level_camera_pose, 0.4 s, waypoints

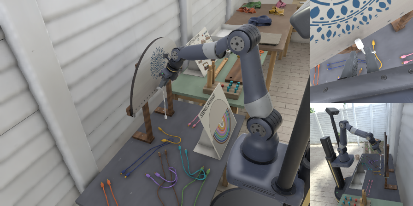R -26 678 1134, -44 87 23, 66 14 74, 19. Base. Camera 1040, -6 57 82, 99 10 0
R494669534456587523566514574019 B500500500

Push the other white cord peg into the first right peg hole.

R500670530454586522580529552026
